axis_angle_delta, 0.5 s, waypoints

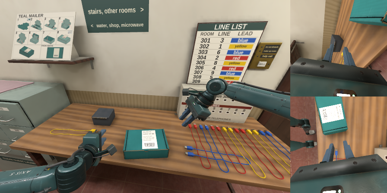R 514 -185 1002, 12 42 -90, 99 4 15, 30. L 469 193 955, 94 0 -35, -35 2 -94, 30. Base. Head 0 27. Camera 121 0 1335, 89 0 -45, 0 -100 0

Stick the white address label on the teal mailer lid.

done
